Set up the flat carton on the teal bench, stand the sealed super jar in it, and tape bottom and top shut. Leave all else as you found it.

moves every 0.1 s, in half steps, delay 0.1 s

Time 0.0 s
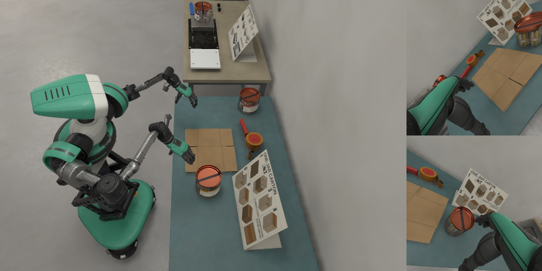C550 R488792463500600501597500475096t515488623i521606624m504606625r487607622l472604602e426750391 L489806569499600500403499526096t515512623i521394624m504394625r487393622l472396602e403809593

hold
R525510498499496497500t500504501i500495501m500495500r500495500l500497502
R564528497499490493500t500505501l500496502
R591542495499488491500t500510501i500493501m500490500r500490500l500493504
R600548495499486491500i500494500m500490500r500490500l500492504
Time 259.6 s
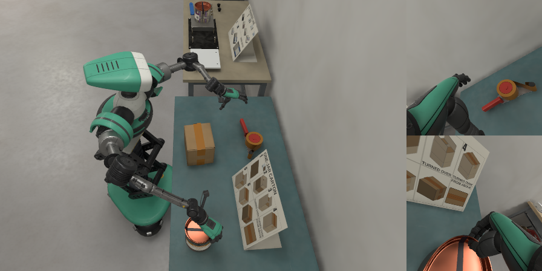C550 R527829378500600500589500455000t515539623i521553625m504554625r488551621l472551609e432741406 L560791552516599507404517478096t515529613i521378613m504377615r488377611l471381590e496767621

R502454501m501492496r500497499
R500452500
R500452500
R498458499
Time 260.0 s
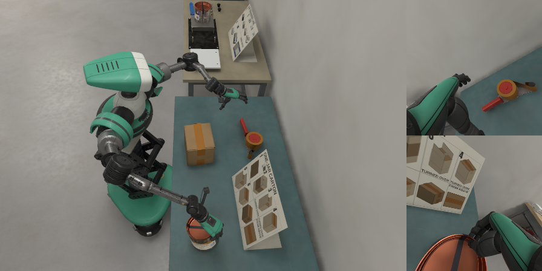C550 R528820378500600500589500455000t515538624i521553624m504553625r488548620l472551609e429738406 L560791552516599507404517478096t515529613i521378613m504377615r488377611l471381590e496767621

R499472502
R499488502
hold
hold
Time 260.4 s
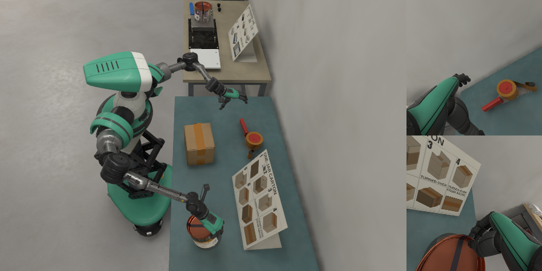C550 R528815378500600500589500455000t515538624i521552624m505553625r488548620l472551609e428737406 L560791552516599507404517478096t515529613i521378613m504377615r488377611l471381590e496767621

hold
R506490542
R512482583
R516478605499498502500i498485493r501498499e508474517
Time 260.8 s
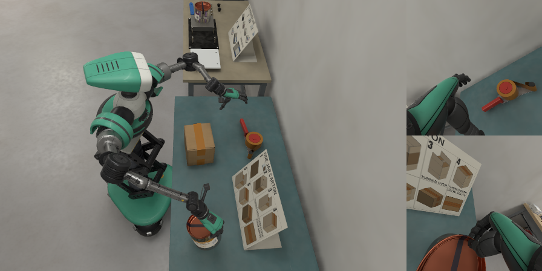C550 R529815384500600500589500455000t515538624i521552624m505553625r488548620l472551609e429733408 L560791552516599507404517478096t515529613i521378613m504377615r488377611l471381590e496767621

R516482605499496502500e505490509
R515488602501486503500r500499500e508496506
R515492602502476501500e508504501
R513496601502470501500e512504503
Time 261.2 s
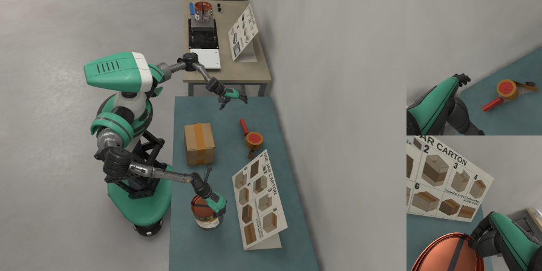C550 R533811409500600500593500464000t515538624i517553624m505553625r488546620l472551609e431732409 L560791552516599507404517478096t515529613i521378613m504377615r488377611l471381590e496767621

R513500601502470501500e518502508
R516496605500468500500e522512505
R516500605500468500500e525514507
R515498602502470501500
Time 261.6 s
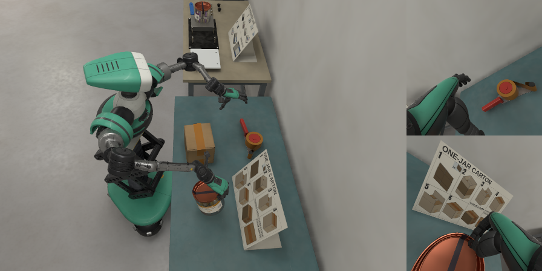C550 R536812431500600499599500487000t515538624i517553624m505553625r488547620l472551609e436733411 L560792552516599507404517478096t515529613i521378613m504377615r488377611l471381590e496767621

R515496602502470501500
R513498601502470501500e536510518
R514502595502472501500e532520512
R511514576502476501500e535520515
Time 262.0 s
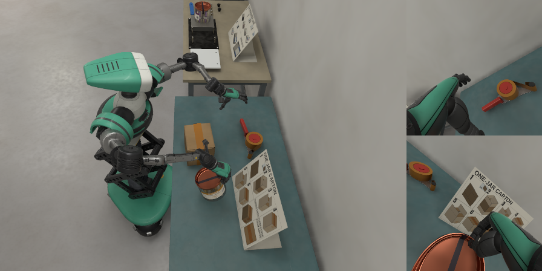C550 R539812450500600500600500506000t515538624i517553624m505553625r488547620l472551609e444735415 L560791552516599507404517478096t515529613i521378613m504377615r488377611l471381590e496767621

R508528553500484500500e527514514
R504544530500492500500t503530486i503484493r500499500
R500554511
R499548502
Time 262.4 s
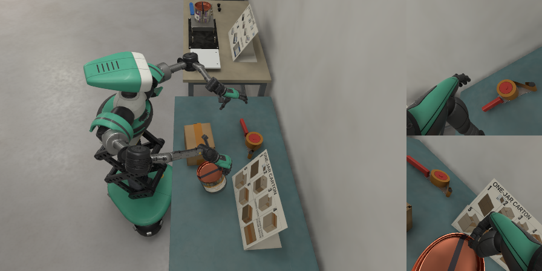C550 R541819460499600500599501516000t515539624i519553624m505553625r488546620l472551609e449739418 L560791552516599507404517478096t515529613i521378613m504377615r488377611l471381590e496767621

R498538499
R498532499e504520495
R498528499e506522496
R500518500
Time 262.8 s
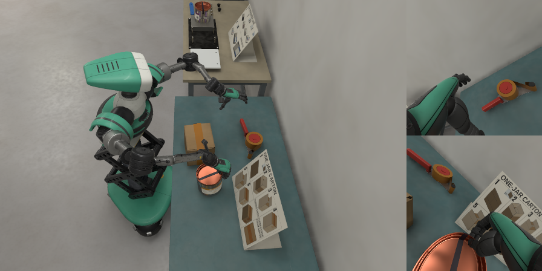C550 R541828460499600500599501516000t515540624i520554625m505553625r488547621l472551609e451743418 L560791552516599507404517478096t515529613i521378613m504377615r488377611l471381590e496767621

R500504500501500498500t502527487m500492496
hold
hold
R500502500t501521491i500487495m500494497
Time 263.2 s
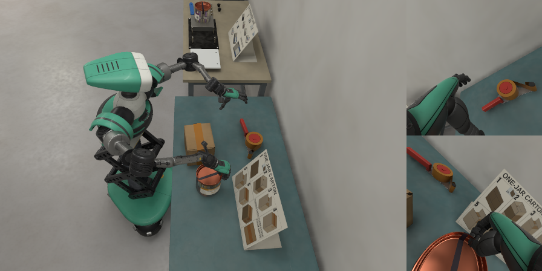C550 R541829460500600500599500516000t515540624i521554625m504553625r488547621l472551609e451743417 L560791552516599507404517478096t515529613i521378613m504377615r488377611l471381590e496767621

Rt500507497i500496498m500498499r500499500
Rt500499500i500501500m500501500r500501500l500501500
Rt500499500i499501500m500502500r500502500l500502500
Rt500499500i500502500m500502500r500502500l500503500
Rt500498500i500502500m500503500r500503500l500503500
Rt500497500i500504500m500504500r500504500l500504500
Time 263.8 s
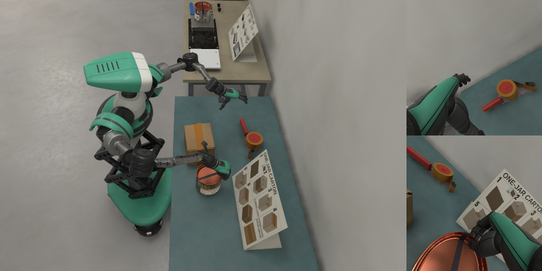C550 R541829460500600500599500516003t515538624i520557625m504555625r488549621l472553609e451743418 L560791552516599507404517478096t515529613i521378613m504377615r488377611l471381590e496767621

Rt500497500i500503500
Rr500506500l500506500
Rm500501500r500508501l500506500
Rt500497500i500503500m500504500r500509501l500507500
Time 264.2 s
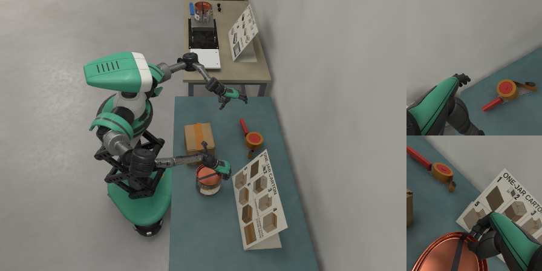C550 R541829460500600500599500516010t515535624i520560625m504559625r488555621l472559609e451743418 L560791552516599507404517478096t515529613i521378613m504377615r488377611l471381590e496767621

Rt500493500i501506500m500507500r500509501l500508500
Rr500507500
hold
Rt500497500i500502500m500502500r500503500l500503500
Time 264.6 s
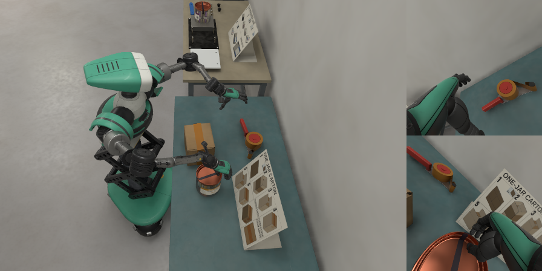C550 R541829460500600500599500516022t515529624i521565625m504565625r488565622l472567609e451743418 L560791552516599507404517478096t515529613i521378613m504377615r488377611l471381590e496767621

Rt500494501i500506500m500506501r500506500l500506500
Rr500506500
hold
hold
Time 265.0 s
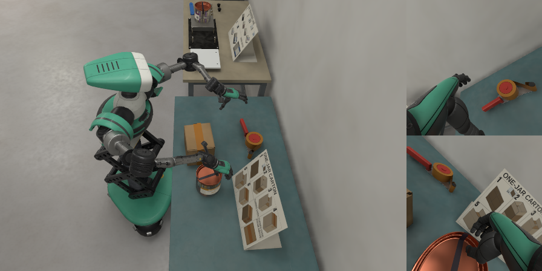C550 R541829460500600500599500516033t515523625i521571625m504571626r487571622l472573609e451743418 L560791552516599507404517478096t515529613i521378613m504377615r488377611l471381590e496767621

hold
R500494500
R500464500
R497432501
R494416499
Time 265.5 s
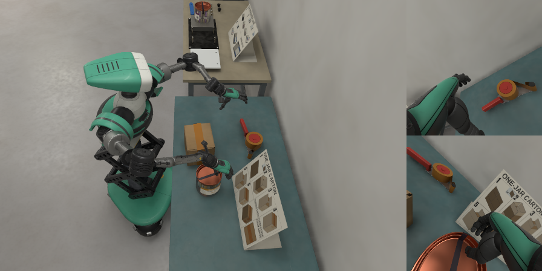C550 R541824460500600500599500516034t515523625i521571625m504571626r487572622l472573609e449740417 L560791552516599507404517478096t515529613i521378613m504377615r488377611l471381590e496767621

R487418494t500498500i500501500m500501500r500501500l501502500
R471426481t500493500i500507500m500507500r500507500l501507500
R452434471t500499500i500501500m500501500r500501500l500501500
R437440460t500495500i500505500m500505500r500505500l500505500
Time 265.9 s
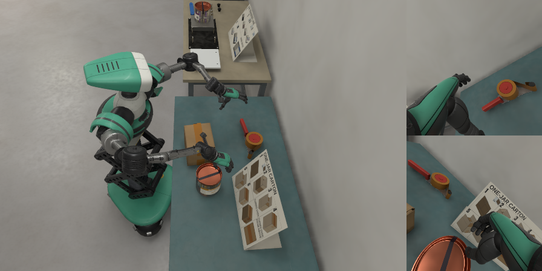C550 R535806456501600500599499516042t515518625i521576625m504576626r487576622l473578609e439734413 L560791552516599507404517478096t515529613i521378613m504377615r488377611l471381590e496767621

R429444457t500499500i500501500m500501500r500501500l500501500
R427446456t500493500i500507500m500507500r500507500l500507500e415510459
R430448459t500488500i500511500m500511500r500511500l500511499
R456468475t500484500i500516500m500516500r500515500l500512498
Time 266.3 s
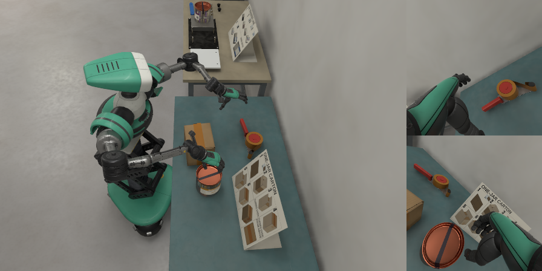C550 R522795448501600500599499516050t515515625i521579625m504579626r487580622l472582610e421735404 L560791552516599507404517478096t515529613i521378613m504377615r488377611l471381590e496767621

R484490491t500485500i500514500m500514500r500514500l501510498
hold
Rl500503499
Rl499503499
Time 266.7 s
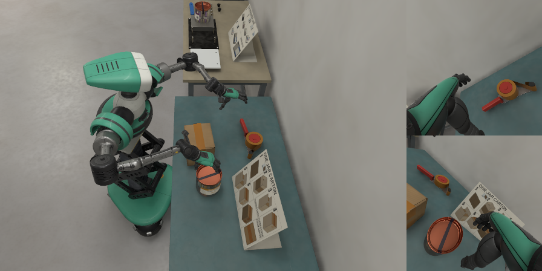C550 R518793446500600500599500516082t515498625i521595626m504595626r487596622l473595607e419735404 L560791552516599507404517478096t515529613i521378613m504377615r488377611l471381590e496767621

hold
hold
R498500499
hold
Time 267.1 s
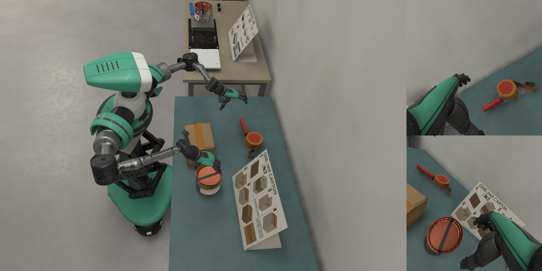C550 R518793446500600500599500516083t515497625i521596626m504595626r487596622l472597606e419735404 L560791552516599507404517478096t515529613i521378613m504377615r488377611l471381590e496767621

hold
hold
hold
hold
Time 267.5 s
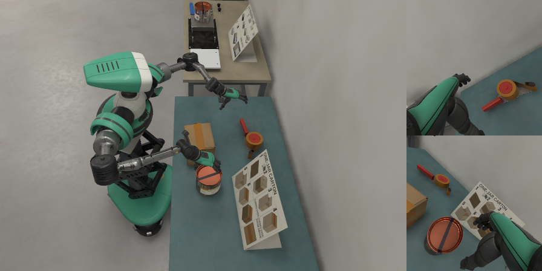C550 R518793446500600500599500516083t515497625i521596626m504595626r487596622l472597606e419736404 L560791552516599507404517478096t515529613i521378613m504377615r488377611l471381590e496767621

hold
hold
hold
hold
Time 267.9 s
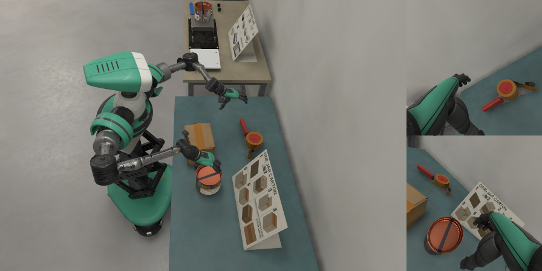C550 R518793446500600500599500516083t515497625i521596626m504595626r487596622l472597606e419736404 L560791552516599507404517478096t515529613i521378613m504377615r488377611l471381590e496767621

done
